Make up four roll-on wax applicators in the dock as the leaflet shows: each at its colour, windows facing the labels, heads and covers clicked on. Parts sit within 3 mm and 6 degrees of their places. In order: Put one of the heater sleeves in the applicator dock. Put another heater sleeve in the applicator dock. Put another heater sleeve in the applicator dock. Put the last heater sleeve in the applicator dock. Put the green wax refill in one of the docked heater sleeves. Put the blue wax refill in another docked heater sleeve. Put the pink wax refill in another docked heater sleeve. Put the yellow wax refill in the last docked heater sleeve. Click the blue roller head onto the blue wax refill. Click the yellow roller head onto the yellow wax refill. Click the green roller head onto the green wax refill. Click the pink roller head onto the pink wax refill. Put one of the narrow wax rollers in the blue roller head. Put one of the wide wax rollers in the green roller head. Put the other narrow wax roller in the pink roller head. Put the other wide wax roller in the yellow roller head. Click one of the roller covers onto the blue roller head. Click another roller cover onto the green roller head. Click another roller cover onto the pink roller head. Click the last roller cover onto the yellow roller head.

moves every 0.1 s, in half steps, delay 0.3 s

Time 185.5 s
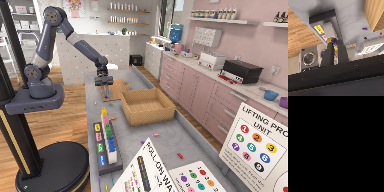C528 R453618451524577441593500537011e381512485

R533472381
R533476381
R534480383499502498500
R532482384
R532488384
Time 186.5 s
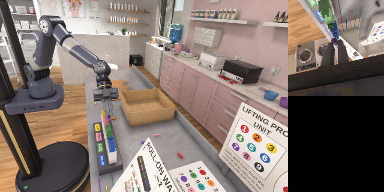C528 R471608387523577440593500536011e390522456

R500508500
hold
hold
hold
hold
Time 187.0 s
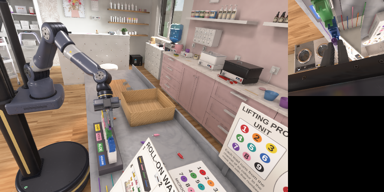C528 R473614379523577440593500536011e394529450

R499500503
R500500504
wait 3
R503502483
R508506463
R513514454501500502500
R515520457
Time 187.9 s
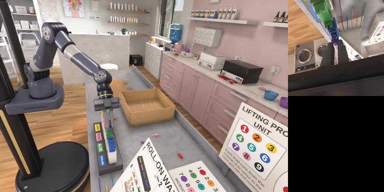C528 R473614380523577440593500536011e395529450

R508524471
R500522491
R498518501
R499514503
R498508501
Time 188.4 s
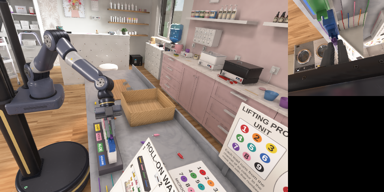C528 R477619369522577441593501536011e399537444

hold
hold
hold
R498500501500500500513
hold
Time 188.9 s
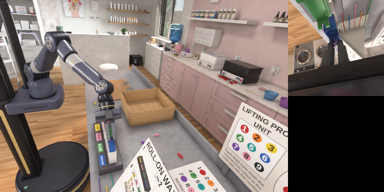C528 R477622369523577440593500536011e400538443

hold
hold
R497484504
R497458508
R491440531503500501500
R480438568506500504500
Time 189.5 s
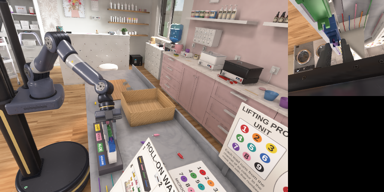C528 R477622369523577440593501536024e400539443

R470450597508500503516
R466472612510500502500
R463490620511500504500
R461502621512500505500
R463508620512500505500
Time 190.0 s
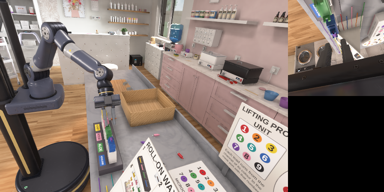C528 R473609382522579443593500536027e393527451

R463512620513500505500
R463516620514500506500
R463520620514500506500
R463524620514498506500
R463524620516498506500
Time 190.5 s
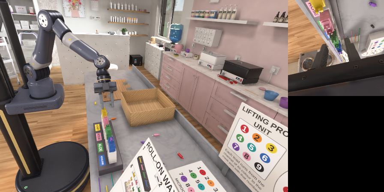C528 R463610415519585452593500537040e384516466

R463526620516500506500
R464528622517500507500
R465528620517500507500
R464528618514500506500
R464528618514500506500
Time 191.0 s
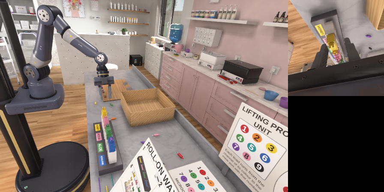C528 R453616448515592463593500538040e378511477

R463528620516498506500
R464530618516498506500
R465530620516500506500
R466530617514500506500
R464532618514500506500
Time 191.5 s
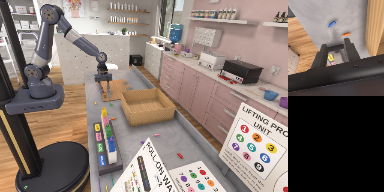C528 R443624480510597476592500538040e376510486

R466532617514500506500
R466532617513498505500
R466534617513498505500
R465536615513500505500
R467540614511500504500
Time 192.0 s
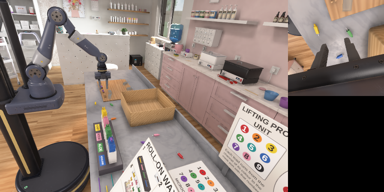C528 R433632512504599488592501539040e378513498

R467544610510500502500
R473546591508500503500
R484544554505500502500
R493534526
R496514511503500501500
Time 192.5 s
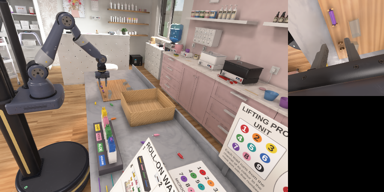C528 R424643544501600497592500539040e381519514

R499502503
hold
hold
hold
hold
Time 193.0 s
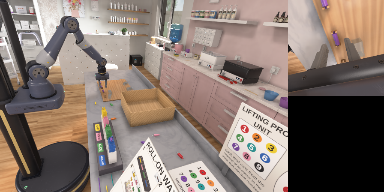C528 R422649552500600500592500540040e383524520

R499498494
hold
hold
hold
R499522498500500500486
R500544500
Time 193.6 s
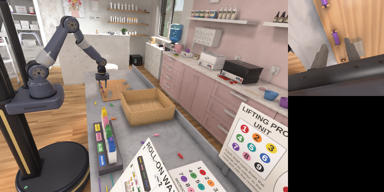C528 R422649551500600500592500539040e383523520

R500544500
R497530499
R496518497
hold
hold
